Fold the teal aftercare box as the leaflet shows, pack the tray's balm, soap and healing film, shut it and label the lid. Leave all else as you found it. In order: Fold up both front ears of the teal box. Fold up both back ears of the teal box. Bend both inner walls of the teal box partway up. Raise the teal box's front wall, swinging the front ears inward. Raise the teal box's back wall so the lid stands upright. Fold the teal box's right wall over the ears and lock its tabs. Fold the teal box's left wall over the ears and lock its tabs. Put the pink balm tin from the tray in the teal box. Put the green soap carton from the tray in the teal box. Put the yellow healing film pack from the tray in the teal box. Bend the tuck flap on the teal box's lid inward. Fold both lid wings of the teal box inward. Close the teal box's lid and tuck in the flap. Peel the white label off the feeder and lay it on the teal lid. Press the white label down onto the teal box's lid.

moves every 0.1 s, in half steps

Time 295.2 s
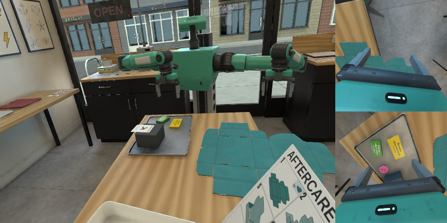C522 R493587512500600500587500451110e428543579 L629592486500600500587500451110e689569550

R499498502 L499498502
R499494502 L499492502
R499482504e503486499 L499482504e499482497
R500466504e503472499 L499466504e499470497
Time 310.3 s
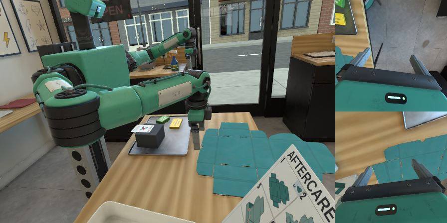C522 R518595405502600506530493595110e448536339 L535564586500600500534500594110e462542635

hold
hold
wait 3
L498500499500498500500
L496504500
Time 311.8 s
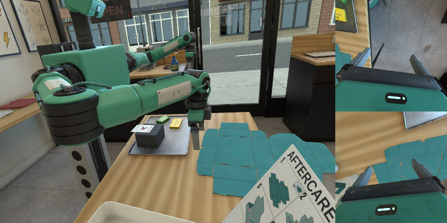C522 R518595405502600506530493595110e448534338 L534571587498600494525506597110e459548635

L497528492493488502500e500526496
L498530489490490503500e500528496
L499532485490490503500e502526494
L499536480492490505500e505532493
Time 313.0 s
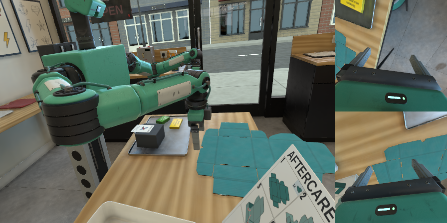C522 R518595405502600506530493595110e448534338 L538595567490596473505528596110e466571627

L511528423490500505500e541536466
L510524418492502505500
L510518414492502503500
L509514411493504502500e550526459
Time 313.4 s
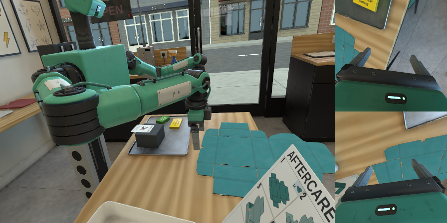C522 R518595405502600506530493595110e448534338 L541601550486593467504534594110e475578619

L506510408495506502500e555518457
L504506405497506503500e560512455
L504500405497506501500e561508453
L503496409498508499500e559502452
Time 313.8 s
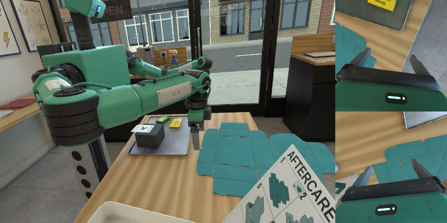C522 R518595405502600506530493595110e448535338 L542603533483592466507536593110e487580610

L500494412501510498500e559496452
L498492416503508497500e557492451
L497490418503508497500e557484451
L497488424504508495500e555480453
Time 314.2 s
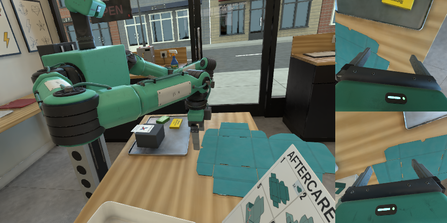C522 R518595405502600506530493595110e448534338 L543602512482593469514534593110e500578601

L496488432506508496500e551476456
L495486436507508494500e551470456
L494486442507508492500e546468458
L495486447509506493500e544464459
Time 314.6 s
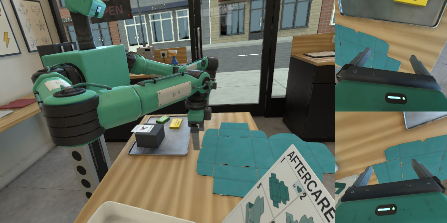C522 R518595405502600506530493595110e448535338 L543600499484595475521528594110e510572592

L496488454509506493500e540460462
L496488460509506493500e535464464
L496488466507504492500e530466467
L498488471508504490500e528460472
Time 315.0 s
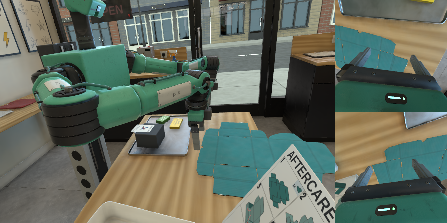C522 R518595405502600506530493595110e448534338 L543598490488598482526520594110e518564585

R497498501 L499490476510504491500e526462471
L499490480509502493500e522470470
L500492483507502494500e518470477
L501492487507502494500e515470482
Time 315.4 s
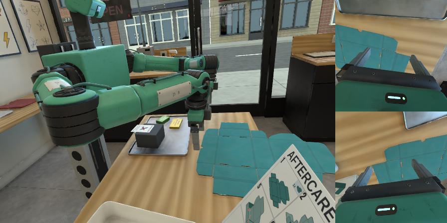C522 R518595405502600506530493595110e448534338 L543596485493599489529513595110e522556580

L500492489505500493500e513474483
L499494491504500495500e510480485
L500494494503502497500e508486486
L499496497503500497500e506490490
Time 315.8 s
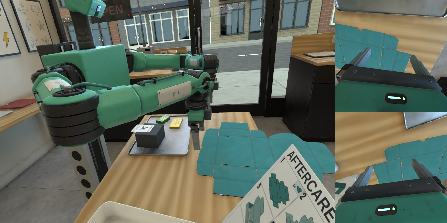C522 R518595405502600506530493595110e448534338 L543595483497600492530508595110e525551577

L498498499e504490495
L498498499501500498500e503498493
Le501500496
hold
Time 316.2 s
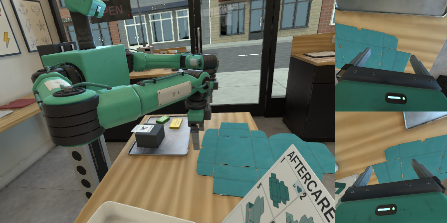C522 R518595405502600506530493595110e448534338 L543595483498600494530507595110e525550576

hold
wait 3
L497496501
hold
L497496501
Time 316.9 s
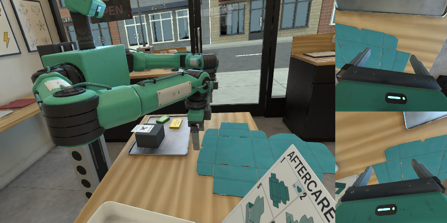C522 R518595405502600506530493595110e448534338 L543595483498600493530507595110e525550577

hold
L497498501
R500506500 L498506499
R503530497 L503532499
R508560495500500500485 L509560499500500500485
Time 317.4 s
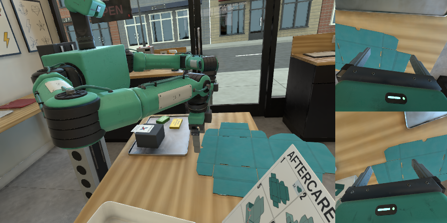C522 R519599404502600506530493595108e448536338 L544599483498600494530507595110e525551576

R514586492 L516584498
R516594493500500500477 L517592496500500500473
R511586494e511538511 L514586497
R508568495 L509568499
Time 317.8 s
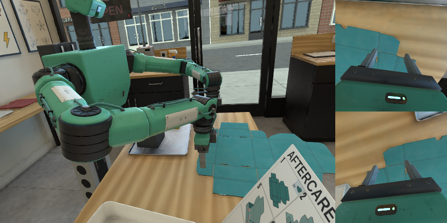C522 R522618403502600507530493595074e450545340 L548618482497600494530507595075e524560575

R503536497 L504536500
R500510500 L502510501
R498498499
R498498499500500500485 L497498501500500500485
